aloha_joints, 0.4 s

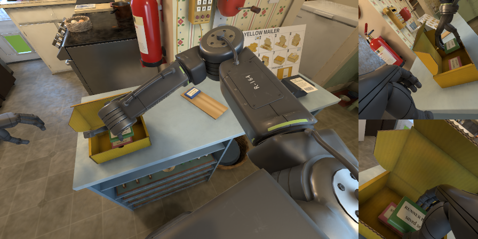R joints 101 19 -113 112 52 -71 113, 509 18 901, 0 13 -99, 100 -8 -1, 50, tips 12 8 104, 18 70 105, 3 70 105, -10 71 102, -23 69 92. L joints 60 54 -48 78 111 -71 -53, 587 261 953, 3 -26 -97, -40 88 -25, 45, tips 13 -10 104, 18 -68 105, 4 -68 105, -10 -69 102, -23 -70 91. Torso joints 680. Base. Head -28 50. Camera 142 -34 1346, 55 -30 -78, -47 -88 1
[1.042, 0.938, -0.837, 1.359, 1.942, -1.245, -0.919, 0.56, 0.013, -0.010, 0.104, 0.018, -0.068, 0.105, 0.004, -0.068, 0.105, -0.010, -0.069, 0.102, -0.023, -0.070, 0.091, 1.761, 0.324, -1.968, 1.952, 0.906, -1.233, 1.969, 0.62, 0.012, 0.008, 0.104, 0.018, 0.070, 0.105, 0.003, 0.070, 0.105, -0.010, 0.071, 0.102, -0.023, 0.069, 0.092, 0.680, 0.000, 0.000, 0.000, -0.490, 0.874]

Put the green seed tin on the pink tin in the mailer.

[1.042, 0.938, -0.837, 1.359, 1.943, -1.246, -0.919, 0.57, 0.013, -0.010, 0.104, 0.018, -0.068, 0.106, 0.004, -0.068, 0.105, -0.010, -0.069, 0.102, -0.023, -0.070, 0.091, 1.758, 0.267, -1.965, 1.867, 0.927, -1.212, 1.959, 0.44, 0.013, 0.031, 0.100, 0.018, 0.058, 0.103, 0.004, 0.063, 0.104, -0.010, 0.067, 0.102, -0.023, 0.068, 0.092, 0.680, 0.000, 0.000, 0.000, -0.489, 0.874]
